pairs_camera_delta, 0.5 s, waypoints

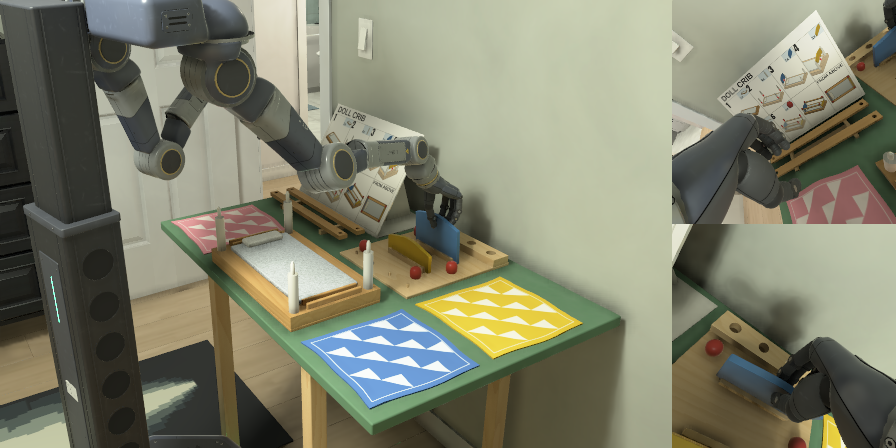R 256 -6 1750, 0 92 39, 84 -21 50, 5, tips 15 33 124, 21 53 125, 5 54 125, -13 53 122, -28 52 109. L -176 -242 1854, 0 92 39, -82 23 -52, 40, tips 15 -19 124, 21 -75 125, 4 -74 125, -12 -75 122, -28 -77 109. Base. Camera 783, 0 -92 -40

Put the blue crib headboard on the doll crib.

R: position x=-1 y=-5 z=-2 rotation rx=+0.1 ry=+0.2 rz=+0.1 grip=-5 thumb thumb_x=+2 thumb_y=+17 thumb_z=-6 index index_x=-1 index_y=-7 index_z=-2 middle middle_x=+0 middle_y=-5 middle_z=-2 ring ring_x=+1 ring_y=-4 ring_z=-2 little little_x=+1 little_y=-2 little_z=-1 | L: position x=+0 y=+0 z=+0 thumb thumb_x=+0 thumb_y=+0 thumb_z=+0 index index_x=+0 index_y=+0 index_z=+0 middle middle_x=+0 middle_y=+0 middle_z=+0 little little_x=+0 little_y=+0 little_z=+0 | base forward=+0 left=+0 turn_left=+0.0
